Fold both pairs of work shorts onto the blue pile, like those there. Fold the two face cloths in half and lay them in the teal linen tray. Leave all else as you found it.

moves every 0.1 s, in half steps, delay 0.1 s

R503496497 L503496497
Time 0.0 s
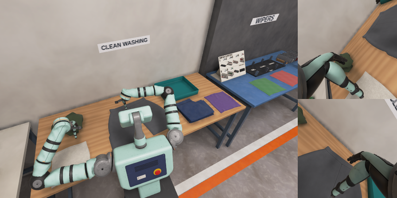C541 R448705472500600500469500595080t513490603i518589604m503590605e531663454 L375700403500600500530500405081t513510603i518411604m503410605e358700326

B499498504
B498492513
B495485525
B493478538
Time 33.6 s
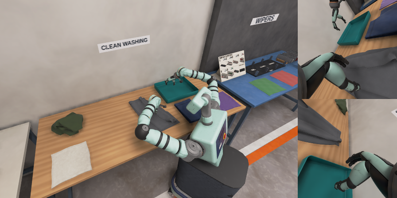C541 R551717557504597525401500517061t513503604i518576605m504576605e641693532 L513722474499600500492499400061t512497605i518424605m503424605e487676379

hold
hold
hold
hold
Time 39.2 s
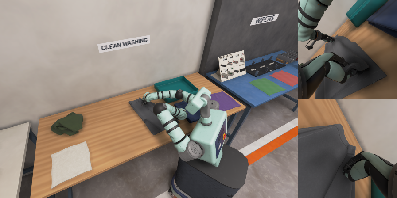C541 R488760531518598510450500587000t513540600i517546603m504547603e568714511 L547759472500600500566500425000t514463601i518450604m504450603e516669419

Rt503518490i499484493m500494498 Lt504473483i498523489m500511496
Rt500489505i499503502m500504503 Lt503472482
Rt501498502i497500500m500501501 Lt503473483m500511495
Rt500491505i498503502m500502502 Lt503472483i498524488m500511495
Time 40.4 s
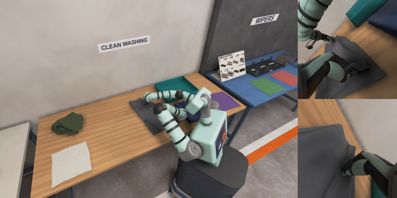C541 R488760531518598510450500587000t512536605i519543606m503541607e568714511 L547759472500600500566500425000t514463602i518450605m501453604e516669419

Rt508543471i495473483m501487490 Li499527486
Rm501486491
Rt508537474
Rt508535475i496475484
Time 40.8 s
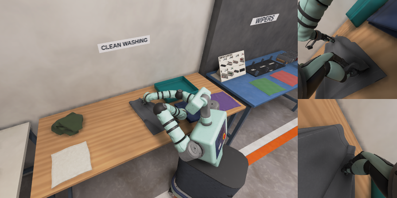C541 R488760531518598510450500587000t512546603i518540605m503540604e568714511 L547759472500600500566500425000t514463602i517450605m501454604e516669419

hold
hold
Rt508532476
hold
Rm502489493
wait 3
Rt508526480m501494496
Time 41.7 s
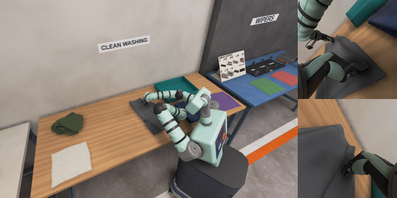C541 R488760531518598510450500587000t511552599i518538604m504534601e568714511 L547759472500600500566500425000t514463602i517450605m501454604e516669419

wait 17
R502494496t508525481
R500490497t506513491i498487492m500502500
Rt503489502i500508501m499517504
Rt502467506i500526503m499530505
Rt502462506i501525502m498529505
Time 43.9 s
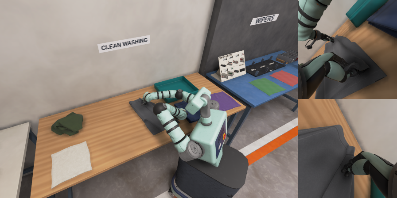C541 R488760531518598510450500587000t512553598i518540603m504537600e567714511 L547759472500600500566500425000t514463602i517450605m501454604e516669419

Ri501522503
Ri501525505
Rt500463509
Ri502527507
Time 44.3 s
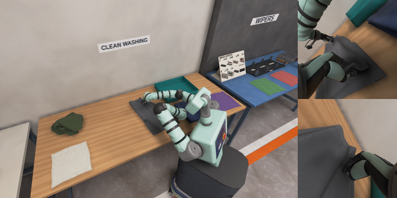C541 R488760531518598510450500587000t512548595i518538598m504540595e567714511 L547759472500600500566500425000t514463602i517450605m501454604e516669419

hold
Rt499463508i503527508
hold
Ri503528509
Rt498464507i504529509
Rt498465507i504529510
Rt497465507i505529510
Rt497465507
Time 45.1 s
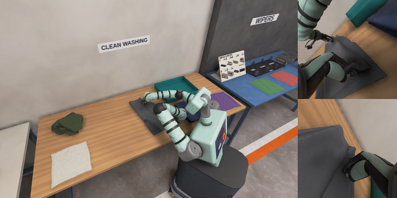C541 R488760531518598510450500587000t512545595i517535599m504540595e567714511 L547759472500600500566500425000t514463602i517450605m501454604e516669419

Ri505529509
Rt498466507i504529507
Rt499467508
R502500496i503529506
R502504496t499467509
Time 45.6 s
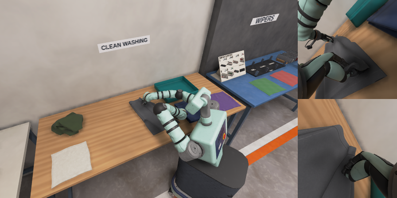C541 R488760531518598510450500587000t512545595i517535599m504540595e567714511 L547759472500600500566500425000t514463602i517450605m501454604e516669419

R503504497i503529507
R503504497t500466509
Rt500466509i502528508
Ri502528508
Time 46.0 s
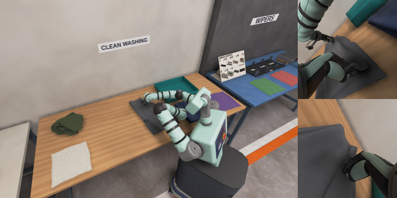C541 R488761531518598510450500587000t512545595i517536598m504540595e568714511 L547759472500600500566500425000t514463602i517450605m501454604e516669419

Rm499524510
hold
hold
Rt501466509m499524510
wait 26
R503486497t501476509i502520508m499514509
R503476497t501477509i501519508m499516511
R503474497t501471508i502524507m499521510
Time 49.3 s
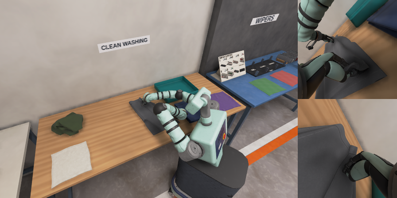C541 R488760531518598510450500587000t512546596i517537598m504541595e568713511 L547759472500600500566500425000t514463602i517450605m501454604e516669419

R502476496t501465508i502529507m499524508
R500484497t501460507i501531507m499530509
R502492499t499455508i502536509m499531510
Rt498452508i502544508m498536510
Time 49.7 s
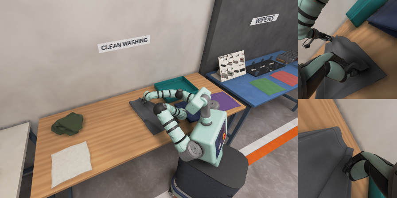C541 R488757531518598510450500587000t512546596i517538598m504543595e567712511 L547759472500600500566500425000t514463602i517450605m501454604e516669419

Rt501470501i500527501m501521502
hold
Ri499504499
Rt501502500i499500499m500499500
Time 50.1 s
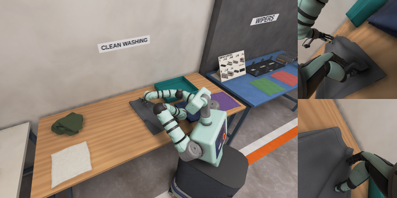C541 R488756531518598510450500587072t511497604i519583606m503581606e567712511 L547759472500600500566500425000t514463602i517450605m501454604e516669419

Ri499498499
R502500496t501506501i499497500m500496500
Rt501504500i500496500m500496500
R503500497t500505501m500499500
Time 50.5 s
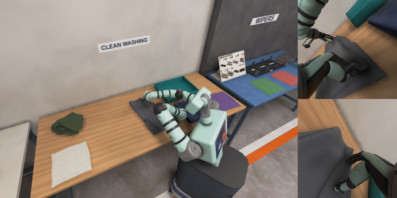C541 R488757531518598510450500587069t512499604i518581605m503580606e567712511 L547759472500600500566500425000t514463602i517450605m501454604e516669419

R502500499t501519500i500489501m500495500
R500502497t500503500i500497500
Rt500500499i500498499m500495499e494496492
R502500496t500499499i500499499m500495500
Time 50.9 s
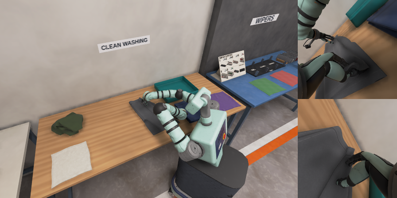C541 R488758531518598510450500587050t513511605i518573606m503575606e567713511 L547759472500600500566500425000t514463602i517450605m501454604e516669419

R503500497i500496500m500495500
R503502497t500503500i500495500m500495500
R503502497t500509500i500493500
R502504496t500501500i500498500
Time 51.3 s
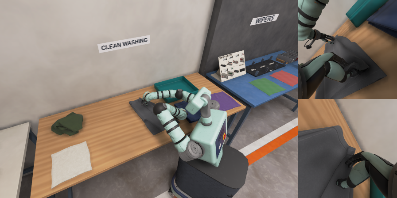C541 R488759531518598510450500587047t513510604i518570605m503569605e567712511 L547759472500600500566500425000t514463602i517450605m501454604e516669419

R502504496t500505500i500496500m500497500
R503504497t500512498i500492499m500494499
R502504499
R502504499t500507499m500496500
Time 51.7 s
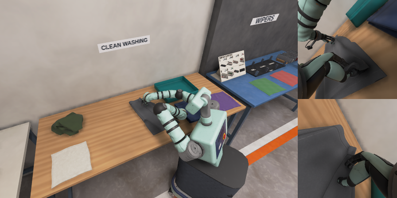C541 R488760531518598510450500587035t513517604i518565605m503565605e567713511 L547759472500600500566500425000t514463602i517450605m501454604e516669419

R502504496t500501500m500497500
Rt500499500i500498500
Rt500498500
Rt500498501
